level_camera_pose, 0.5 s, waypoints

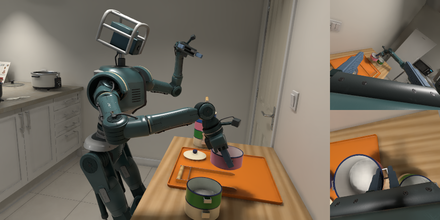R 249 384 823, 50 86 -7, -14 0 -99, 17. L 151 12 1432, 25 13 -96, -89 -37 -28, 110. Base. Camera 544, 1 24 97, 100 -5 0
R562596456550586493486500401017 L538503608525513404411463472110 B500500500

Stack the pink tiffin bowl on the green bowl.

R541596434550587499497500400000
